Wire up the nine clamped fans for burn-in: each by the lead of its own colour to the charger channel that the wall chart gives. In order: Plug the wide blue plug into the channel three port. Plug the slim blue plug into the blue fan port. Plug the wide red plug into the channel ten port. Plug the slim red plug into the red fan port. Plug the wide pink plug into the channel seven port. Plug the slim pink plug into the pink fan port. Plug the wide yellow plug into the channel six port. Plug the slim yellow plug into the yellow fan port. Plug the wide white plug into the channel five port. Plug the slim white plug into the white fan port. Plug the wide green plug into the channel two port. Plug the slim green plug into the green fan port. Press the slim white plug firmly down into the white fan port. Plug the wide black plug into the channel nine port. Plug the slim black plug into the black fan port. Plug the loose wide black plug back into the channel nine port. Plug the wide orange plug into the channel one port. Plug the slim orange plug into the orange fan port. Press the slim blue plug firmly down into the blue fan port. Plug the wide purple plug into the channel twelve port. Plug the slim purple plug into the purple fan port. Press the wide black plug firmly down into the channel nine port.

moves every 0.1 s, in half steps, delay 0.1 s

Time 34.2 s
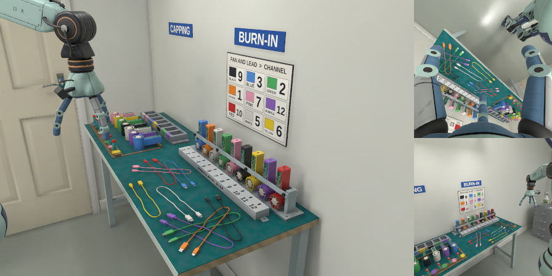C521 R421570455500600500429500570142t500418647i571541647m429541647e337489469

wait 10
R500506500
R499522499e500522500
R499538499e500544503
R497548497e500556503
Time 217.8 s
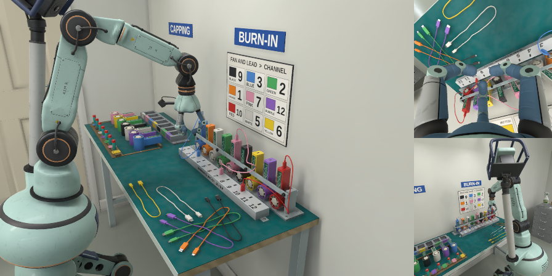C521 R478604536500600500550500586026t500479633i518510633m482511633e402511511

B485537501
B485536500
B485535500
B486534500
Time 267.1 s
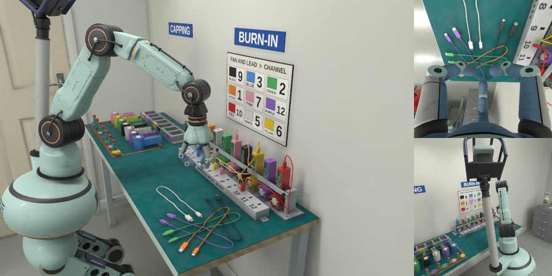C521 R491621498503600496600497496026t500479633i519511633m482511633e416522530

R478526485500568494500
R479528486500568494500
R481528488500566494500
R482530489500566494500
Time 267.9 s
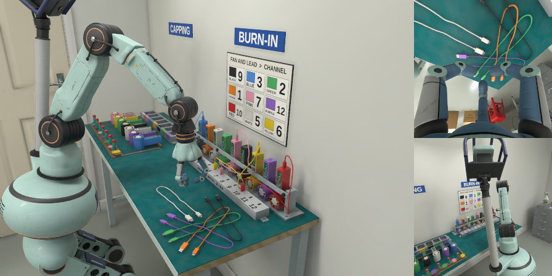C521 R483633493506600492554490417026t500479633i519511633m482511633e415521529

R488538492502566493500
R488542492500568492500
R487548495502566490500
R492552497502566490500
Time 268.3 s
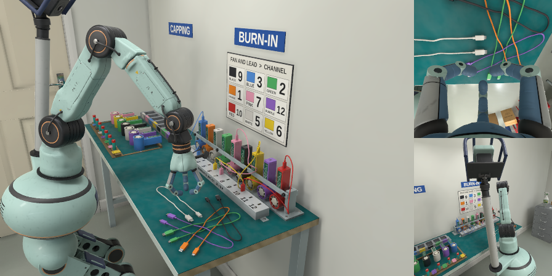C521 R480643491507599490500490401026t500479633i519511633m482511633e417523527

R494552497502558493500
R496550498502546493500
R499546499502526496500
R500540500
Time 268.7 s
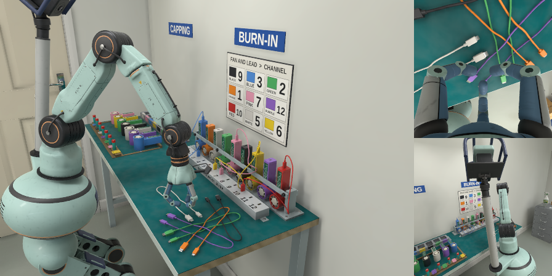C521 R479654490509599488462492408026t500479633i519511633m482511633e422527525

R500526500
hold
hold
R500500500
R503504500
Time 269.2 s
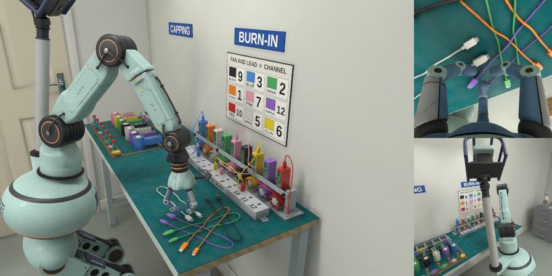C521 R479658491508599488460493408026t500479633i519511633m482511633e425530524

R513522502500492500500
R524538502500486500500
R518538502500490500500
R507530502
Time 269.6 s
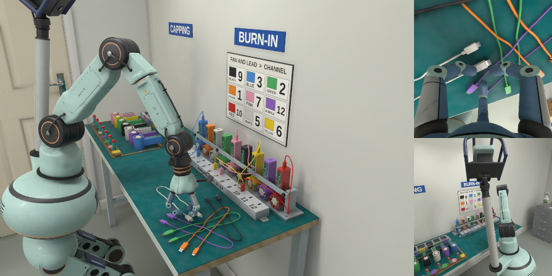C521 R482663491509599489465493407026t500479633i519511633m482511633e428533523

R500518500
R497512500
R499510501
Ri499500500
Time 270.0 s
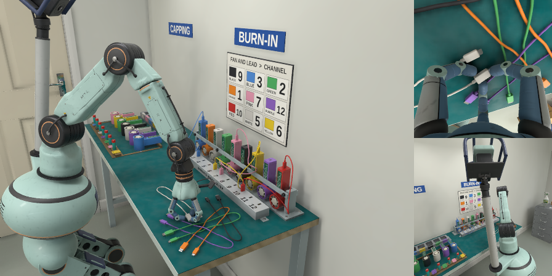C521 R482667491509599489467493406027t500479633i519511632m482511633e431536522

hold
hold
R500508500t500505500i496498501m504497500
hold
R497510500500500500500
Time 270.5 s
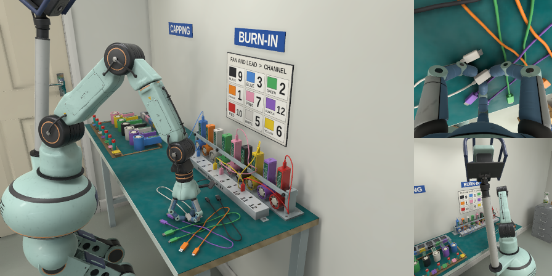C521 R483668491510599489467493406024t500482633i518511632m483510633e431536522

Rt500499500i496497501m505497500
Rm501500500
Rt500500499i499500500m501500499
Rt500503498i497499498m504498497
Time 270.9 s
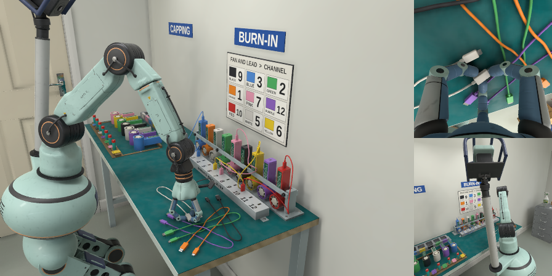C521 R483668491510599488467492406021t500482633i518510632m485508633e431536522

Rt500505497i494497497m506497496
R499508501m507496496
R499506501
R499498501
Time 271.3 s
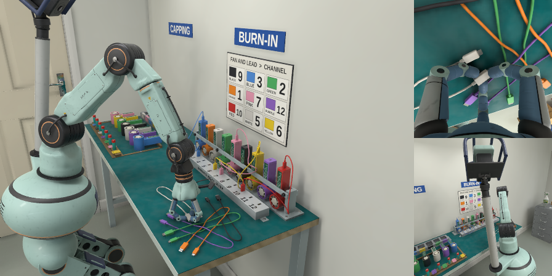C521 R483668491510599489467492406018t500484631i516509630m486508632e431536522

R499490501
R499478501
R500468500t500502499i498499499m503497498
R500464500
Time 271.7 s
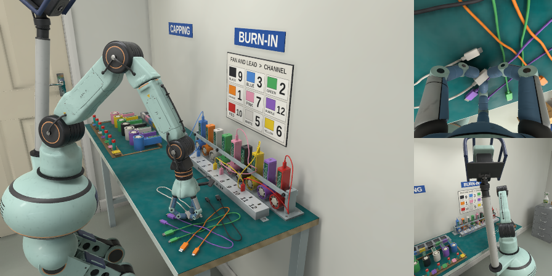C521 R482666491510599489467493406017t500484631i515508631m487508631e430534523

R501468499i498499499
R500480500
hold
hold
